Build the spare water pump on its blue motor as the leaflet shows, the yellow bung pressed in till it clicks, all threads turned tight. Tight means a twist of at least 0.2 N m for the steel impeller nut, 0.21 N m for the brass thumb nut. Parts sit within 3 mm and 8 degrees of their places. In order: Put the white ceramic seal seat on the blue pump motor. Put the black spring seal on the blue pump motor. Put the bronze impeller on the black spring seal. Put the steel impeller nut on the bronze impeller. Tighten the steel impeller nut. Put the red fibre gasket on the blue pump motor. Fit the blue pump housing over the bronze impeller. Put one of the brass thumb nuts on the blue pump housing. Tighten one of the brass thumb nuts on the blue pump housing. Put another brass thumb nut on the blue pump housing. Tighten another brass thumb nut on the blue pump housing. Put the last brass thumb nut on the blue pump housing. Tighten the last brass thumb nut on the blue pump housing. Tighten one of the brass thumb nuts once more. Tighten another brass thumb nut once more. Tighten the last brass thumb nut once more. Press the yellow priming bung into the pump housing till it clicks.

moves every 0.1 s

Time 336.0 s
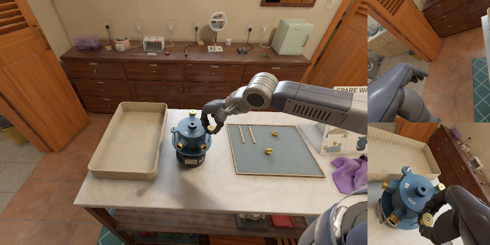C545 R521610356500600499439501579020t515528624i524562625m506563626r490541557l478541551e608552301 L373585297500600500554500416096t515512623i521394624m504394625r487393622l472396602e375571210 E488545

R502503502500541499500
R502502502500545499500
R502503501500548499500
R502503501500551499500
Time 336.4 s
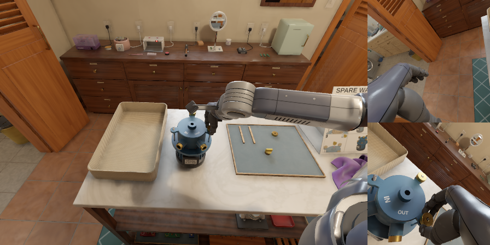C545 R521610356499600500500500600020t515528624i524562625m506563626r490542556l478541551e599552311 L373585297500600500554500416096t515512623i521394624m504394625r487393622l472396602e375571209 E488545

R502502501500552499500e446492539
R502502501500550499500t501510497i499494498m500493497e446490533
R501502501500533499500t500504499i500498499m500497499e462488520
R501502501499512499500t500499500i500501500m500501500
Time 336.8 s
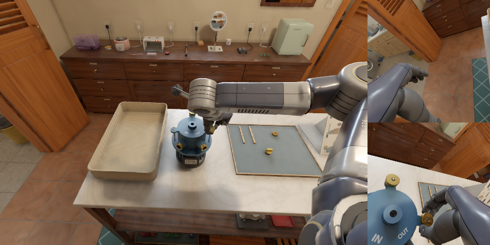C545 R521610356500600501562500578020t515527624i524562625m506563625r490542556l478541551e583550323 L373584296500600500554500416096t515512623i521394624m504394625r487393622l472396602e375571209 E488545

Rt500498500i500502500m500502500
Rt500497500i500503500m500503500
R501502501500500500500t500496500i500504500m500504500
Ri499507500m500505500r500498503l500499501
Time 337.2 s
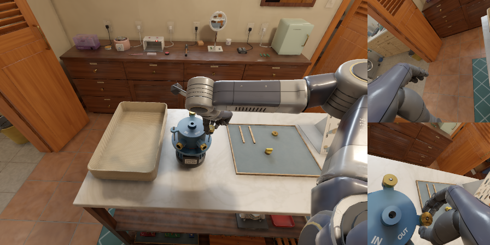C545 R521610356500600500564500577027t515524624i524566625m506567626r490542556l478541551e582549323 L373584296500600500554501416096t515512623i521394624m504394625r487393622l472396602e375571210 E488545

Rt500499500r500498506l500498505
Ri500502500r500498506l500499504
Rr500500503l500500504
Rr500500502l501499504
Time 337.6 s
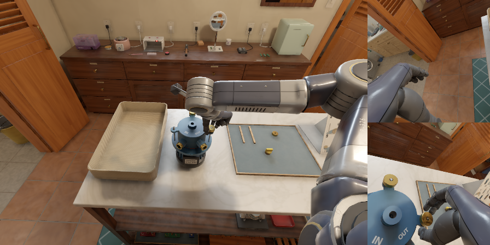C545 R521610356500600500564500577033t515523624i524570625m506570626r490540562l478540555e582549323 L373584297500600500554500416096t515512623i521394624m504394625r487393622l472396602e375571210 E488545

Rr500500502l501499504
hold
Rr500500502
Rr500500502
R501502502500498500500
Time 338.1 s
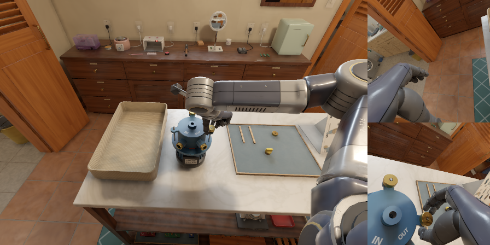C545 R521610356500600500564500577033t515523624i524570625m506570626r491540565l479539559e582549323 L373584297500600500554500416096t515512623i521394624m504394625r487393622l472396602e375571210 E488545

R501502502500480500500
R501502502499460500500e529493481
R502502501499451500500
R502502501500449501500e539500468
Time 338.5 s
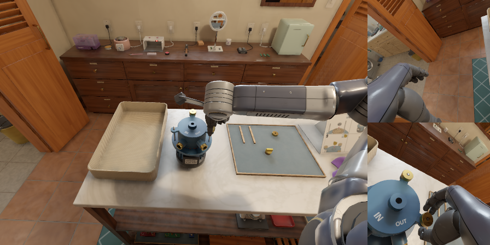C545 R521610356501600499520501598033t515523624i524570625m506571626r491540566l479539559e594550315 L373584296500600500554500416096t515512623i521394624m504394625r487393622l472396602e375571209 E488545

R501502501500451501500
R500501502500455501500e524497473
R498501501500458501500
R495501500500460501500
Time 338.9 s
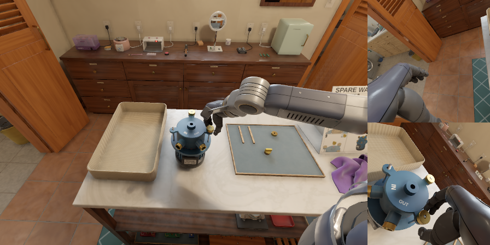C545 R522611356502600500454501589033t515523624i522570625m506571626r491540566l479539559e606552302 L372584297499600500554500416096t515512623i521394624m504394625r487393622l472396602e374572209 E488545

R494502498499461502500
R493502497498461502500
R492502494498459501500e497517506
R491502492498457501500i504502501e492517513
